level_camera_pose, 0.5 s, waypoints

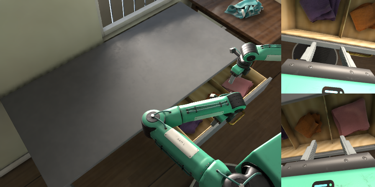R 518 1030 803, 0 100 1, 79 0 62, 65. L 382 1064 555, -9 99 10, 78 1 63, 65. Base. Camera 1842, -1 83 56, 100 2 0
R630758451500600501579500562065 L596766389491599510578501563065 B500500500

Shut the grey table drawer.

R648749460500600501579499562065 L606783382484597519578500562065
